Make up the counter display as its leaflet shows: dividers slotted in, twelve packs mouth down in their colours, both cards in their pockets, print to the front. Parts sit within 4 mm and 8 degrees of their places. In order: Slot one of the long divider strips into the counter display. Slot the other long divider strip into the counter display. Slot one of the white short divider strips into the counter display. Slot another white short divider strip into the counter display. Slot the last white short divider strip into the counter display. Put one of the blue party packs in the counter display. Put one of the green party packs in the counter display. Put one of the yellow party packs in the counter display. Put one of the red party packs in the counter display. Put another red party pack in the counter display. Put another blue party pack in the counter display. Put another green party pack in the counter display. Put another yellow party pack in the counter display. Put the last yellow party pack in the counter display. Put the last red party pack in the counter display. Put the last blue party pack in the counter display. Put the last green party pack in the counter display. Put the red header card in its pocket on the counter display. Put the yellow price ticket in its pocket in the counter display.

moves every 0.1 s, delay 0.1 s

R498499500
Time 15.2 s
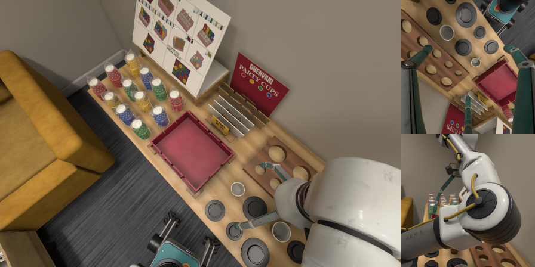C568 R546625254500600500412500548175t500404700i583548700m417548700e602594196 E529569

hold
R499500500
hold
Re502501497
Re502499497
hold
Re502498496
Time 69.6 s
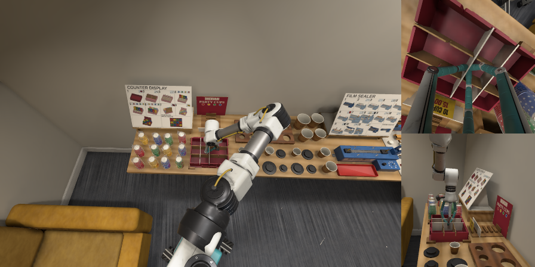C559 R517791388499600500400499503000t500494698i504504699m497504699e576653359 E441560

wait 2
Rt500512495i485491493m515491493
Rt500501500i500500501m501500500
Rt500499500i501500500m499500500
Rt500498500i501500500m499500500
Ri501500499m499500499
Rt500498499i502501499m498501499
Rt500491500i508504500m492504500
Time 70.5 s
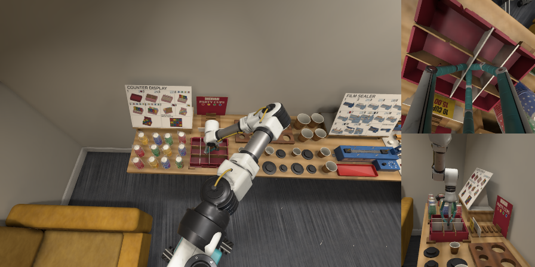C559 R517791388498600500400498503004t500491699i506505699m495505699e576653359 E441560

Rt500490501m491504501
Rt500494501
Ri503501500m496501500
R500493499t500501500m495501500
R500483499e509499493
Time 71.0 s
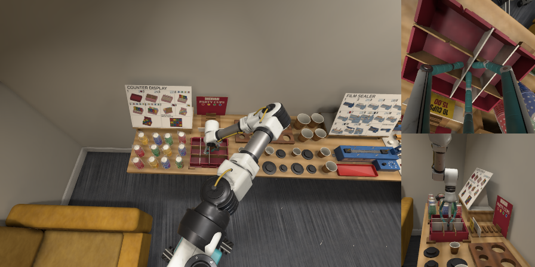C559 R517791388498600500400498503020t500482699i514509699m488508699e576653359 E441560

R501475506500494500500m495500501
R501473519500484500500m499500500
R503477533499470500500m501500500
R504485543499458500500
R504490547498450500500
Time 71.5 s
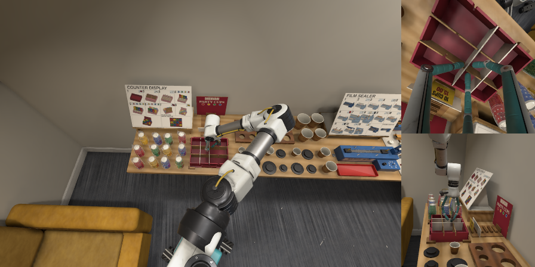C559 R517783394498600500401498487023t500482699i515509699m484509699e579651356 E441560

R504492547498446500500
R504492547498445501500
R505493547499445501500
R505493547499445502500
R505494547499445502500
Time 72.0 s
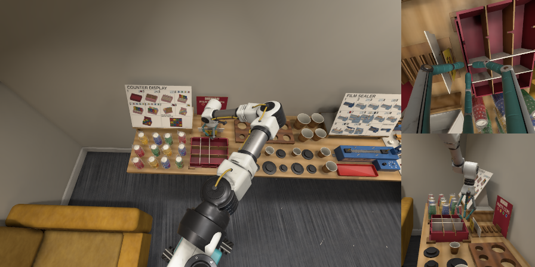C559 R519779414499600495438496422023t500482699i515509699m485509699e572653361 E441560

R504503542499452502500
R503518533499466502500
R502529520500481501500
R501530509
R501521502501497500500
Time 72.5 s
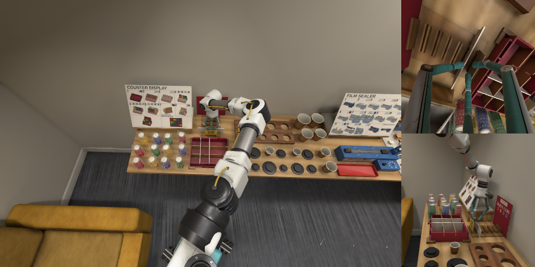C559 R521784430499600492495492400023t500482699i515509699m485509699e560659368 E441560

R501510498
hold
R500499498
hold
hold
